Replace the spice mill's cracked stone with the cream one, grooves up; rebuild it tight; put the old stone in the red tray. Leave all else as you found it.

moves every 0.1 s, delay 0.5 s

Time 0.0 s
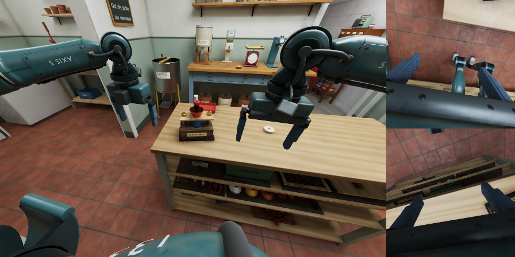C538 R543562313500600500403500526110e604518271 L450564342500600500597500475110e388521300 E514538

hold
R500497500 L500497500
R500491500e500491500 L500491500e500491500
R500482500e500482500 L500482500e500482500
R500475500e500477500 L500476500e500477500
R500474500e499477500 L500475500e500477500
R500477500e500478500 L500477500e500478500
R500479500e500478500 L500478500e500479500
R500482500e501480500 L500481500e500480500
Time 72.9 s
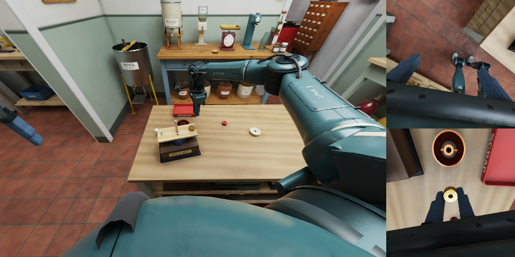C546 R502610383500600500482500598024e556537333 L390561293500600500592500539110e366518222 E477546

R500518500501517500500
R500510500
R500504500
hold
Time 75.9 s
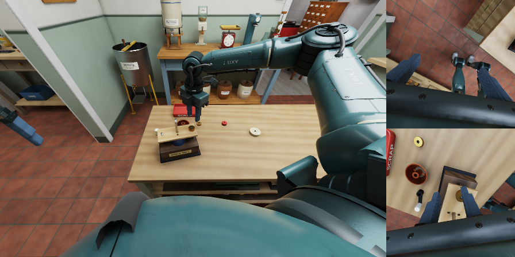C546 R497591354500600501560501420038e567522329 L390561293500600500592500539110e366519222 E477546

hold
hold
R500510500500502500500
R500520500500505500500
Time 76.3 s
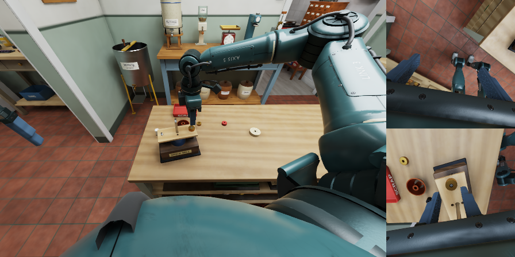C546 R495589347500600500516500401038e566517328 L391561293500600500592500539110e366519222 E477546

R500525500500505500500
R500522500500503500500
R500514500
R500506500
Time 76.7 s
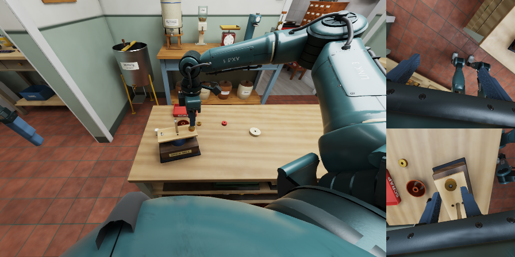C546 R495590347500600500514500401038e566518328 L391561293500600500592500539110e366519222 E477546

hold
hold
R500500500500500500476
hold
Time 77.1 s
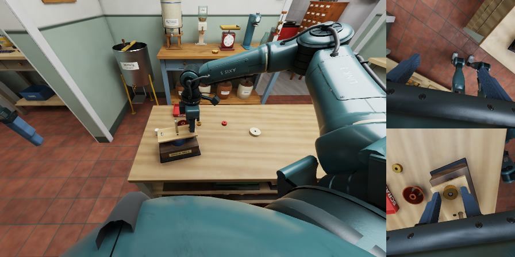C546 R496600347500600500508500400038e565522329 L391561293500600500592500539110e366519222 E477546

hold
hold
hold
hold
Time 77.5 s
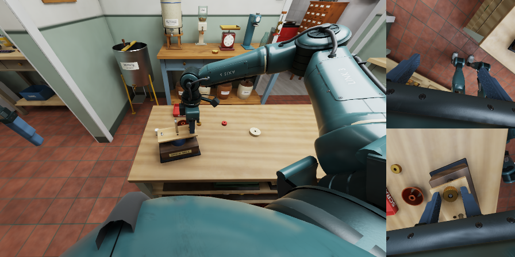C546 R495600347500600500508500400038e565522330 L391561293500600500592500539110e366519222 E477546

R500500500500477500500
R500500500500454500500e501501500
R500500500500444500500
R500500500500444500500
R500500500500444500500
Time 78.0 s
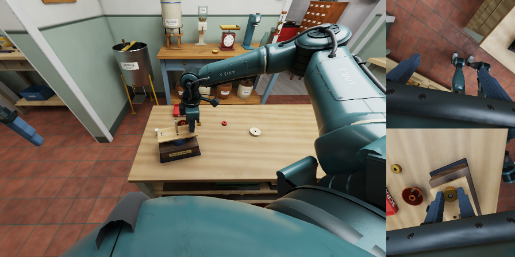C546 R495600347500600500508500400026e565522330 L391561293500600500592500539110e366519222 E477546

R500500500500444500500
R500500500500443500500e502502500
R500500500500444500500
R500500500500444500500
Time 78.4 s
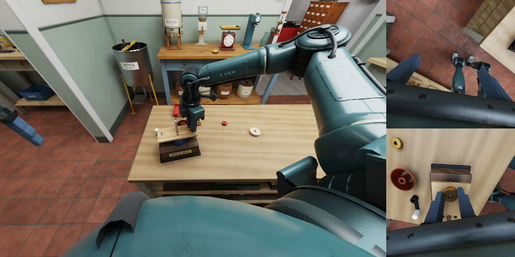C546 R495600347500600500558500419026e565523330 L391561293500600500592500539110e366519222 E477546

R500500500500444501500
R500500500500443501500e501502500
R500500500500444500500
R500500500500444500500
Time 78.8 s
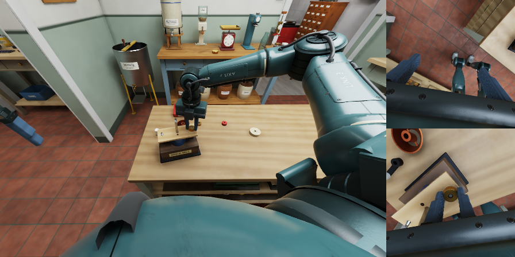C546 R496600347500600500599500488026e565525330 L391561293500600500592500539110e366519222 E477546

R500500500500444500500
R500500500500443500500e501501500
R500500500500444500500
R500500500500444500500
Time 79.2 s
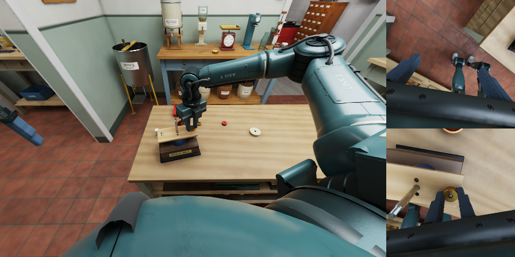C546 R496600347500600500575500566026e566527330 L391561293500600500592500539110e366519222 E477546

R500500500500443500500
R500500500500443500500
R500500500500443500500e500501500
R500500500500444500500
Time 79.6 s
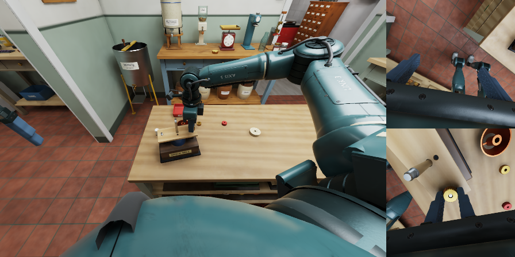C546 R496600347500600500502500600026e566528330 L391561293500600500592500539110e366519222 E477546

R500500500500444500500
R500500500500444500500e501501500
R500500500500443500500
R500500500500444500500
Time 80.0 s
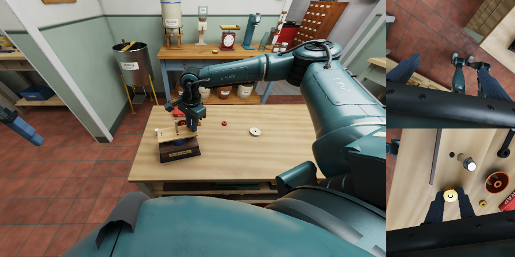C546 R496600347500600500427500568026e567530330 L391561293500600500592500539110e366519222 E477546

R500500500500444500500
R500500500500443500500e500501500
R500500500500447500500
R500500500500466500500
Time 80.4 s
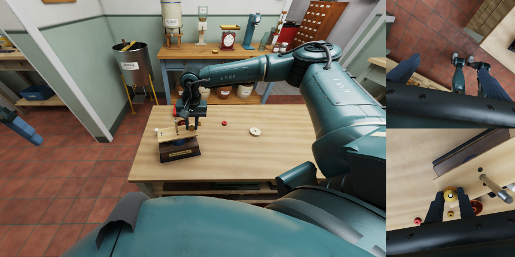C546 R496600347500600500400500492026e567530330 L391561293500600500592500539110e366518222 E477546

hold
hold
hold
R500500500500523500510
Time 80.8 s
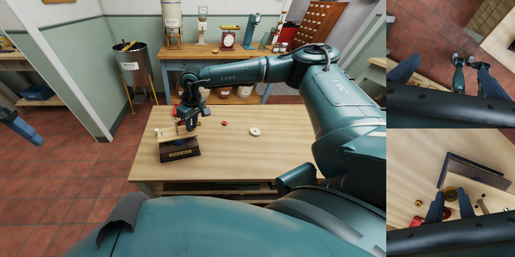C546 R496600347500600500438500421026e567531330 L391561293500600500592500539110e366519222 E477546

R500500500500546500500e499497500
R500500500500556500500
R500499500500556500500
R500500500500557500500e499498500
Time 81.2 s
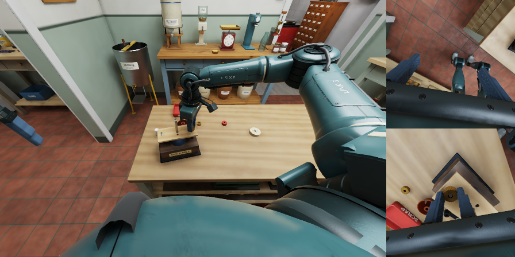C546 R496600347500600500465500407026e567531330 L391561293500600500592500539110e366518222 E477546

R500500500500556500500
R500500500500556501500
R500500500500556501500e501495499
R500500500500556500500
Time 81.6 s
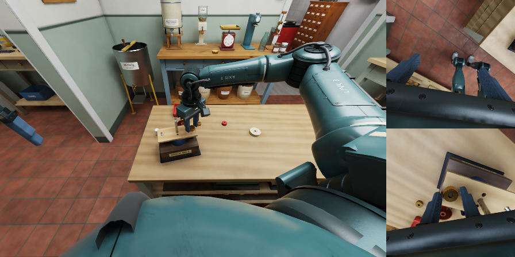C546 R496600347500600500422500438036e567531330 L391561293500600500592500539110e366518222 E477546

R500500500500556500500
R500500500500557500500
R500500500500557500500
R500500500500557500500e498496500
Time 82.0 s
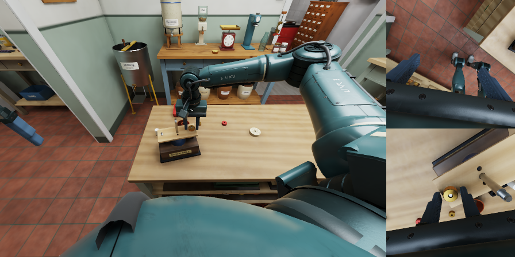C546 R496600347500600500401500516036e567530330 L391561293500600500592500539110e366519222 E477546

R500500500500556500500
R500500500500556501500
R500500500500556501500e501495499
R500500500500557500500
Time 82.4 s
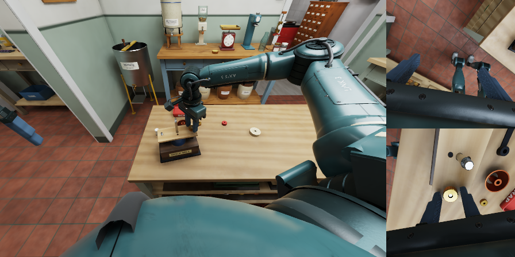C546 R496600347500600500446500584036e567529330 L390561293500600500592500539110e366518222 E477546

R500500500499556500500
R500500500499556500500
R500500500500556500500
R500500500500555500500e499493499
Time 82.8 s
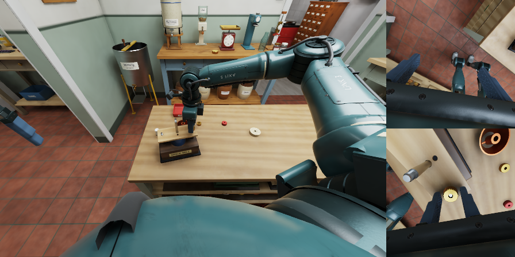C546 R496600347500600500525500597036e566528330 L391561293500600500592500539110e366519222 E477546

R500500500500556500500
R500499500500556500500
R500500500500556500500
R500500500500557500500
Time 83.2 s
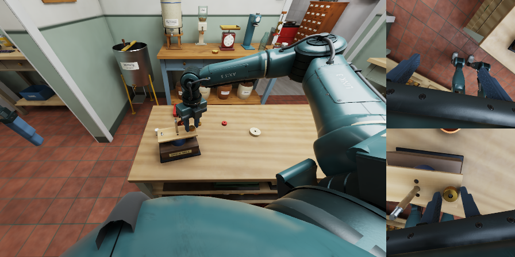C546 R496600347500600500589500545036e566526330 L391561293500600500592500539110e366519222 E477546

R500500500499556500500e498493499
R500500500499556500500
R500500500500549500464
R500500500500510500500
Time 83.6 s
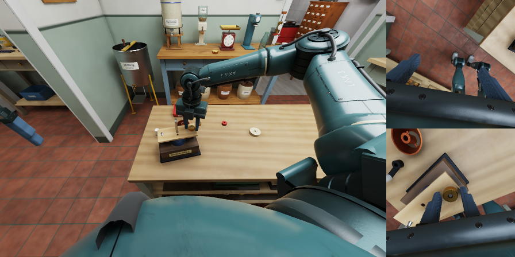C546 R496600347500600500594500465036e566524330 L391561293500600500592500539110e366519222 E477546

R500500500500468500500
R500500500500448500500
R500500500500444500500
R500500500500444500500e501502500
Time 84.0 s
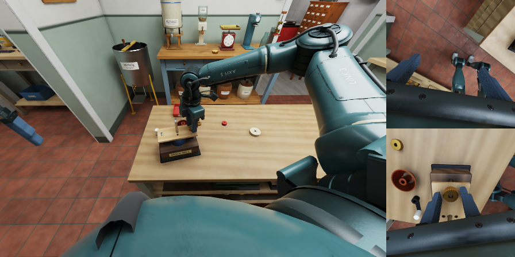C546 R496600347500600500537500407036e565522330 L391561293500600500592500539110e366519222 E477546

R500500500500444500500
R500500500501443500500
R500500500501443500500
R500500500500444500500
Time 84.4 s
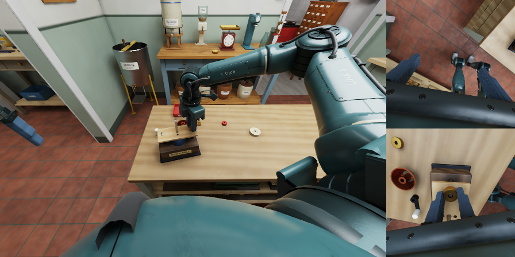C546 R496600347500600500558500419025e565523330 L391561293500600500592500539110e366519222 E477546

R500500500500444500500e501501500
R500500500500444500500
R500500500500444500500
R500500500500443500500
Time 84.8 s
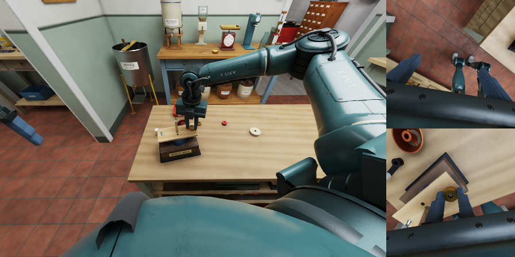C546 R496600347500600500599500489024e566525330 L391561293500600500592500539110e366518222 E477546

R500500500500443500500e501501500
R500500500500444500500
R500500500500443500500
R500500500500444500500
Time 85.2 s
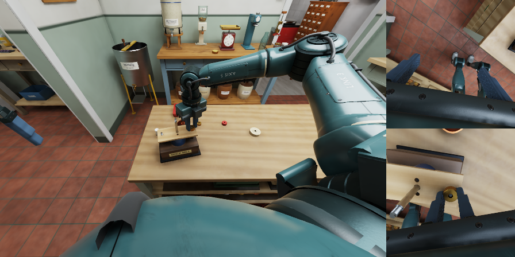C546 R496600347500600500576500565024e566526330 L391561293500600500592500539110e366518222 E477546

R500500500500444500500e501501500
R500500500500444501500
R500500500500444501500
R500500500500444500500
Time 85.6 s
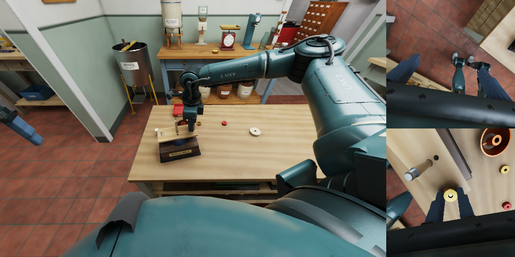C546 R496600347500600500502500600024e566527330 L391561293500600500592500539110e366518222 E477546

R500500500501444500500e500500500
R500500500501444500500
R500500500500444500500
R500500500500443500500
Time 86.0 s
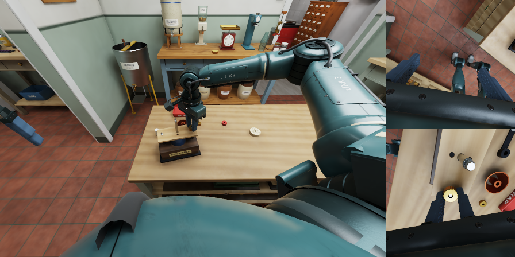C546 R496600347500600500427500568024e567529330 L391561293500600500592500539110e366518222 E477546

R500500500500444500500e501501500
R500500500500444500500
R500500500500447500500
R500500500500466500500
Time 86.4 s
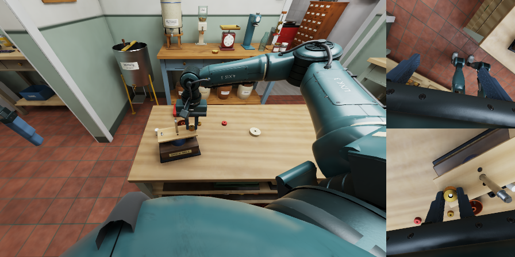C546 R496600347500600500400500493024e567530330 L391561293500600500592500539110e366518222 E477546

R500500500500488500500
hold
hold
R500500500500524500512
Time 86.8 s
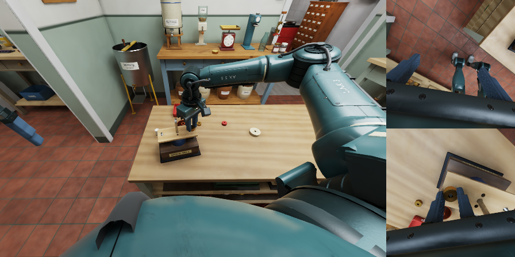C546 R496600347500600500438500421024e567531330 L391562293500600500592500539110e366519222 E477546

R500500500500547500500e498496500
R500500500500555500500
R500500500500556500500
R500500500500557500500
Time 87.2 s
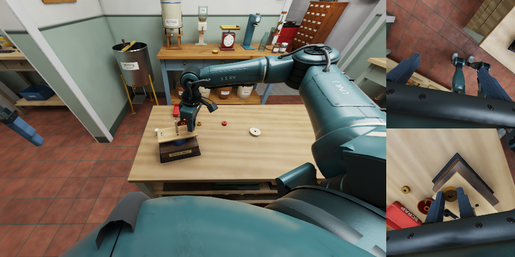C546 R496600347500600500465500406024e567532330 L391562293500600500592500539110e366519222 E477546

R500500500500556500500e499497500
R500500500500556500500
R500500500500556501500
R500500500500556501500e501496499
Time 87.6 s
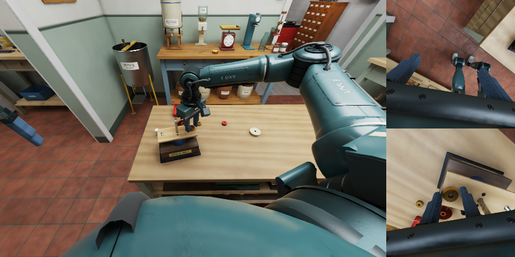C546 R496600347500600500429500430036e567530330 L390561293500600500592500539110e366519222 E477546

R500500500500557500500
R500500500499556500500
R500500500500556500500
R500500500500556500500e498496500
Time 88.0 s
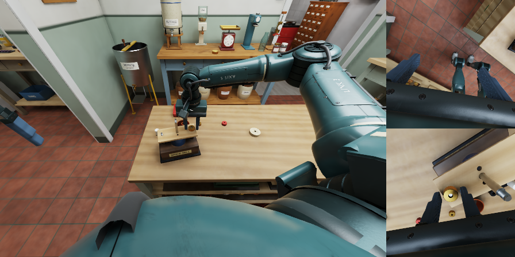C546 R496600347501600500401501516036e567530330 L391562293500600500592500539110e366519222 E477546

R500500500500556500500
R500500500500556500500
R500501500500556500500
R500500500500556500500e500494499
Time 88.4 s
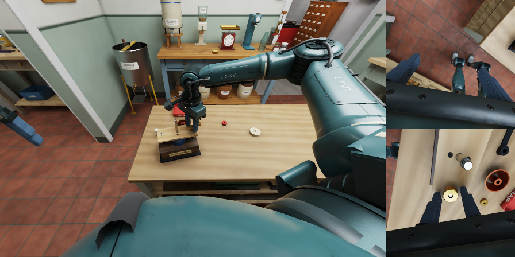C546 R496600347500600500446500584036e567529330 L391561293500600500592500539110e366518222 E477546

R500500500500556500500
R500500500500556500500
R500500500500556500500
R500500500500557500500e500494499
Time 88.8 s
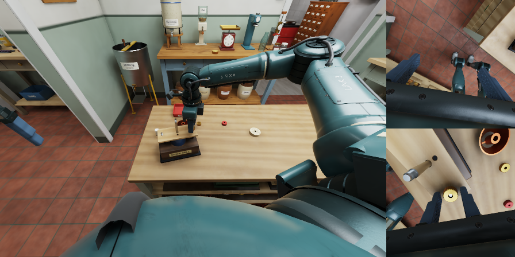C546 R496600347500600500526500597036e566528330 L391561293500600500592500539110e366519222 E477546

R500500500500557500500
R500500500500557500500
R500500500500556500500
R500500500500556500500
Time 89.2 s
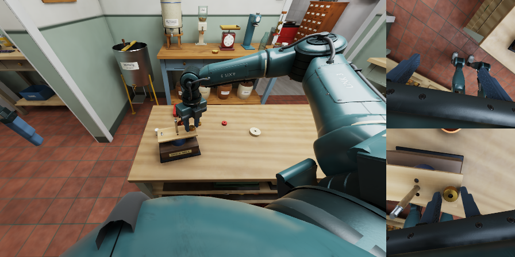C546 R496600347500600500589500546036e566526330 L391561293500600500592500539110e366519222 E477546

R500500500500556500500e498493499
R500500500500556500500
R500500500500549500464
R500500500500511500500
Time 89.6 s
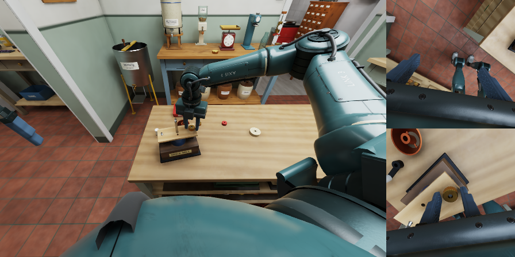C546 R496600347500600500593500464036e566524330 L391561293500600500592500539110e366518222 E477546

R500500500500469500500
R500500500500448500500
R500500500500444500500e502502500
R500500500500443500500
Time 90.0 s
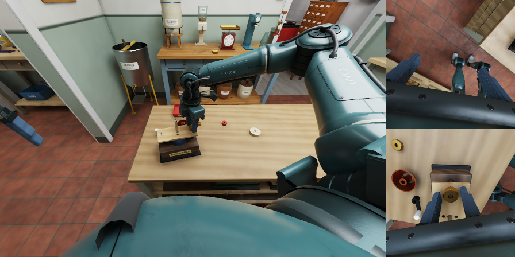C546 R496600347500600500547500412036e565522329 L391561293500600500592500539110e366518222 E477546

R500500500500443500500
R500500500500443500500
R500500500500443500500
R500500500500443500500e501501500
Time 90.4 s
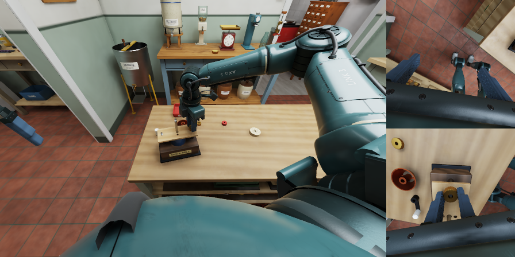C546 R496600347500600500558500418026e565523330 L391561293500600500592500539110e366518222 E477546

R500500500500445500500
R500500500500444500500
R500500500500443500500
R500500500501444500500
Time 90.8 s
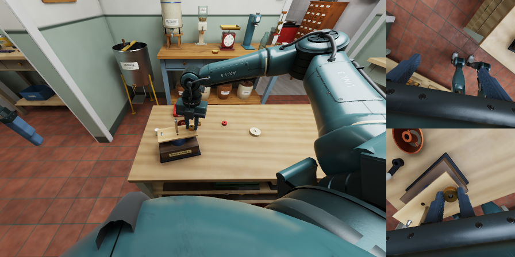C546 R496600347500600500599500488026e566525330 L391561293500600500592500539110e366518222 E477546

R500500500501444500500e501501500
R500500500500444500500
R501500500500443500500
R501500500500444500500
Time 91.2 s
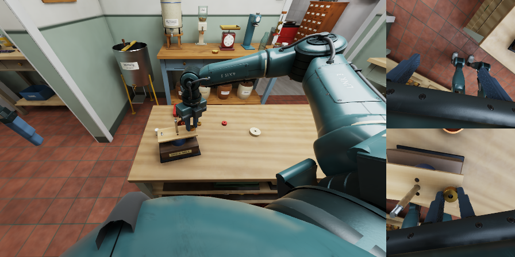C546 R495600347500600500575500566026e566526330 L391561293500600500592500539110e366518222 E477546

R500500500501444500500e500500500
R500500500501444500500
R500500500500444500500
R500500500500444500500
